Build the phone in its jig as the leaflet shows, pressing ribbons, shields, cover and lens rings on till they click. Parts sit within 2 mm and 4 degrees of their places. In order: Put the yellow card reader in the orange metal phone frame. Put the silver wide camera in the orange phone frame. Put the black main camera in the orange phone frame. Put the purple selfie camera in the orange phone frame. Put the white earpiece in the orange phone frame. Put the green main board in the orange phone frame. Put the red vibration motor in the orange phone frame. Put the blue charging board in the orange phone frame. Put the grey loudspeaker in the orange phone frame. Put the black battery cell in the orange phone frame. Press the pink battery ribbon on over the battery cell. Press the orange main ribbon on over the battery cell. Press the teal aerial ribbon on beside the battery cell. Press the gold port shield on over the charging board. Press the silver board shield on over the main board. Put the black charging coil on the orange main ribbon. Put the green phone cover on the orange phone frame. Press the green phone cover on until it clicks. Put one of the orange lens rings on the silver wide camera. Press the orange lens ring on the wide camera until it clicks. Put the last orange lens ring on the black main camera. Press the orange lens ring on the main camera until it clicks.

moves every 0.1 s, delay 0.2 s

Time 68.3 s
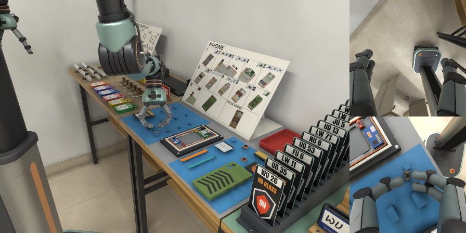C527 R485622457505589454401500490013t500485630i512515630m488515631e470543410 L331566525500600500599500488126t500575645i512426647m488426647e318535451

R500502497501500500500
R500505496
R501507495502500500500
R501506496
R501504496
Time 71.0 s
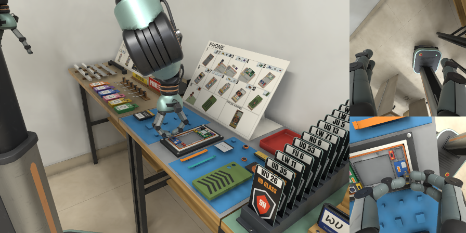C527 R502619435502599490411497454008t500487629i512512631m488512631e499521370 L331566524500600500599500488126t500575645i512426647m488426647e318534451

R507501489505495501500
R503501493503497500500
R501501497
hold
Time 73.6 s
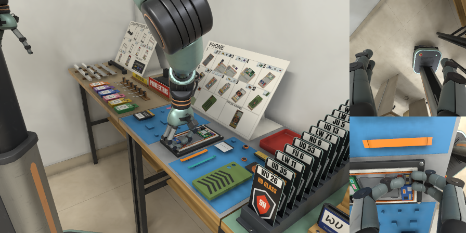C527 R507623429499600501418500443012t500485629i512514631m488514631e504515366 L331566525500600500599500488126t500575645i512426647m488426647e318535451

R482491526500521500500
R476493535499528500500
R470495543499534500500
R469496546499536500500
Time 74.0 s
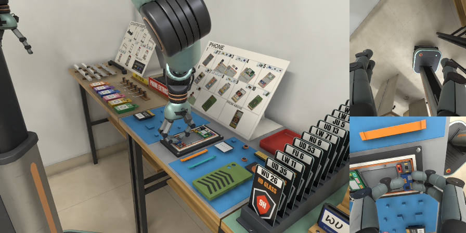C527 R502619437499600501407499463012t500485629i512514631m488514631e499522369 L331566525500600500599500488126t500575645i512426647m488426647e318535451

R468498547500537500500
R469499545500536500500
R468499546500537500500
R470499544499536499500
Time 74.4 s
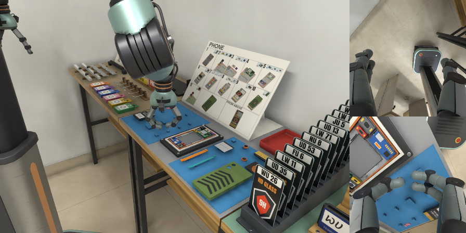C527 R489618456499600500401499513012t500485629i512514631m488514631e481536383 L331566525500600500599500488126t500575645i512426647m488426647e318535451

R470500545500536499500
R471501543500535500500
R476501535500529500500
R481501528500523500500
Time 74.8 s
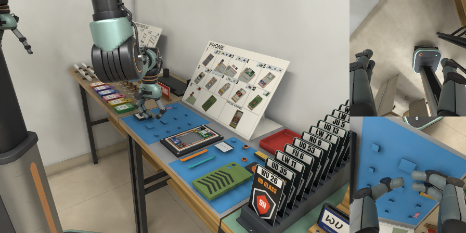C527 R477619475500600500420500560012t500485629i512514631m488514631e466543400 L331566525500600500599500488126t500575645i512426647m488426647e318535451

R487502518500516500500
R491502512501511500500
R496502506501506500500
R498502502
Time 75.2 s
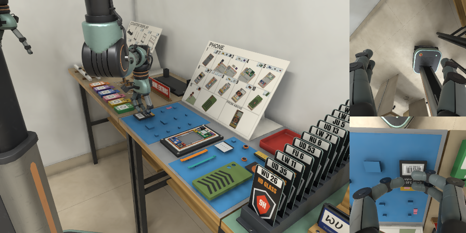C527 R469620485500600499442501581012t500485629i512514631m488514631e459543409 L330566525500600500599500488126t500575645i512426647m488426647e318535451

hold
hold
hold
hold
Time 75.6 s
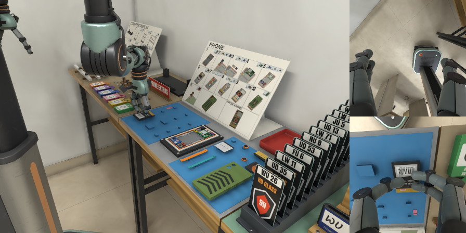C527 R468620487500600500444500583012t500485629i512514631m488514631e459543410 L330566525500600500599500488126t500575645i512426647m488426647e318535451

hold
R501500499
hold
R501499499
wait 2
R500500499t500496500i500504500m500504500
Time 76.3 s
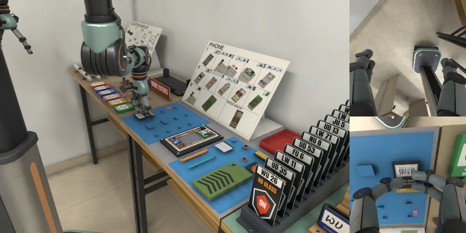C527 R469620487500600500444500583012t500485629i512514631m488514631e459543410 L330566525500600500599500488126t500575645i512426647m488426647e318535451

Rt500488501i500512500m500512500
R501501499t500481502i500520503m500520503
Rt500483504i500517504m500517504
Rt500489504
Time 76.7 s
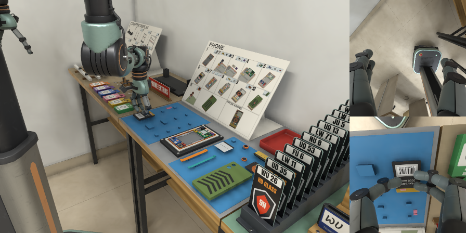C527 R469621487500600500444500583033t500475630i512524632m488524632e459543410 L330566525500600500599500488126t500575645i512426647m488426647e318535451

R500500500m500505502
Ri500502501
R500501499
hold
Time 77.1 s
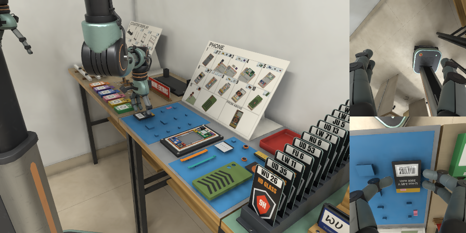C527 R469621487500600500444500583055t500464634i512535635m488535635e460543410 L331566525500600500599500488126t500575645i512426647m488426647e318535451

hold
R500500499
R500501499
R500502499
R500503499
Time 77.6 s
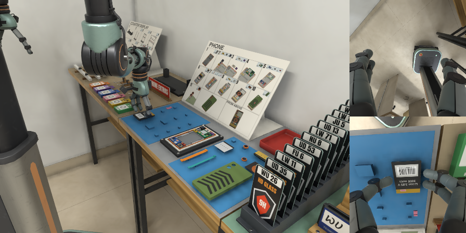C527 R469622487500600500444500583055t500464634i512535636m488535636e459543410 L331566525500600500599500488126t500575645i512426647m488426647e318535451

R501504500
R501504500
R501503499
R500502499
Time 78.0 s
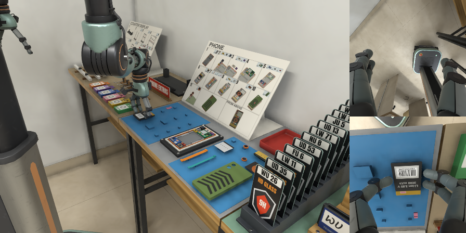C527 R469623487500600500444500583055t500464634i512535636m488535636e460543411 L330566525500600500599500488126t500575645i512426647m488426647e318535451

hold
hold
hold
Rt500506495i500495495m500495495
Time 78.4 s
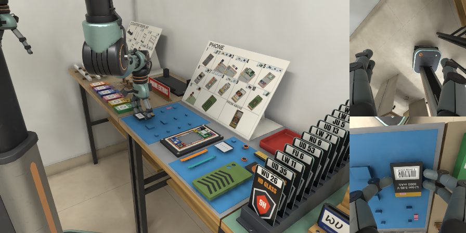C527 R469624487500600500444500583055t500464634i512535636m488535636e460543411 L330566525500600500599500488126t500575645i512426647m488426647e318535451

hold
Rt500504497i500496496m500496496
Rt500499501i500501501m500501501
Rt500500502i500501502m500501502
hold
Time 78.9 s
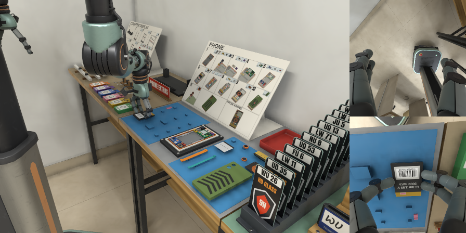C527 R469624487500600500444500583047t500468631i512531631m488531631e460543411 L330566525500600500599500488126t500575645i512426647m488426647e318535451

R500499499t500502499i500498499m500498499
R500497499
R503493496
R507488492
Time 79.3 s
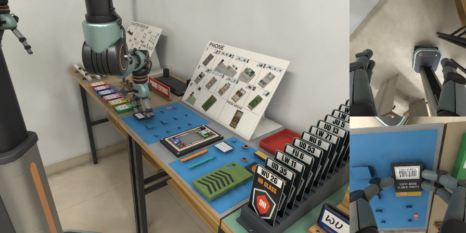C527 R469624487500600500444500583046t500468631i512531632m488531632e460543410 L330566525500600500599500488126t500575645i512426647m488426647e318535451

R517486482
R528488470
R539491460
R544494455
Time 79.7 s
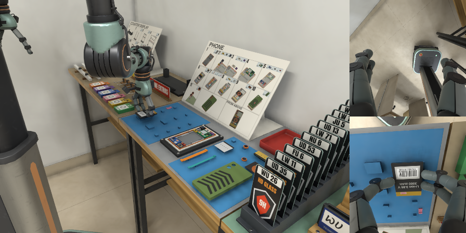C527 R475619480500600500444500583046t500468631i512531632m488531632e465543403 L330566525500600500599500488126t500575645i512426647m488426647e318535451

R546497454
R546498454
R544499455t500501499i500499499m500499499
R541500457i500496499m500496499
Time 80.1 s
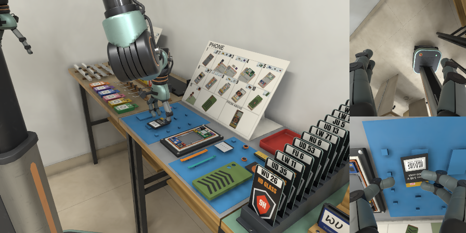C527 R494618462500600500444500583045t500469630i512531631m488531631e486535386 L331566525500600500599500488126t500575645i512426647m488426647e318534451

R537501462t500502499i500494499m500494499
R525501474t500506500i500495500m500495500
Ri500495500m500495500
Ri500495500m500495500
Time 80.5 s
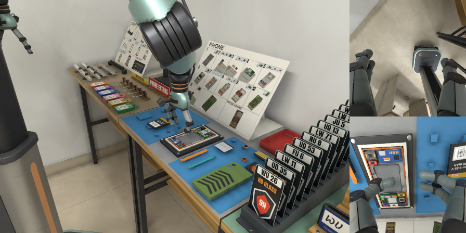C527 R508618447500600500444500583038t500471629i512526630m488526630e503523376 L331566525500600500599500488126t500575645i512426647m488426647e318534451

R499499500t500503500i500495500m500495500
Ri500495500m500495500
Rt500503500i500495500m500495500
Rt500504500i500495500m500495500
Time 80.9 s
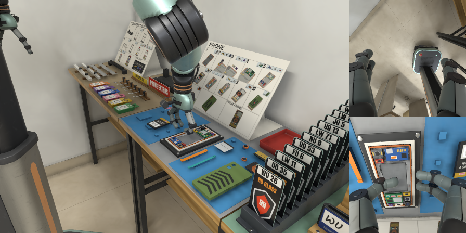C527 R509618447500600500444500583028t500476630i512520631m488520631e503522376 L331566525500600500599500488126t500575645i512426647m488426647e318535451

Rt500504500i500495500m500495500
Rt500504500i500495500m500495500
Rt500504500i500495500m500495500
Rt500495499i500509500m500509500
